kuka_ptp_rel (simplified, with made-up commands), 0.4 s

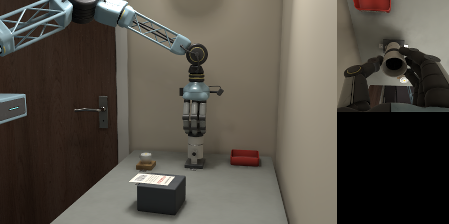R joints -55 61 -44 74 43 62 99, 764 420 991, 0 0 -100, -7 -100 0, 53, tips 0 -36 175, 30 23 175, 0 40 179, -30 29 177. Torso joints 597. Camera 857 -1002 1272, -14 98 -15, 99 14 0

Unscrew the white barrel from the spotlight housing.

PTP_REL {A1 3.45, A2 -2.48, A3 7.08, A4 0.05, A5 -6.65, A6 -2.44, A7 -35.17}
GRIP(37.8)
SET_thumb({thumb_x 0.0, thumb_y -9.6, thumb_z 4.3})
SET_index({index_x 0.0, index_y 3.8, index_z 1.6})
SET_middle({middle_x 0.0, middle_y 3.1, middle_z 0.3})
SET_ring({ring_x 0.0, ring_y 4.3, ring_z 1.5})
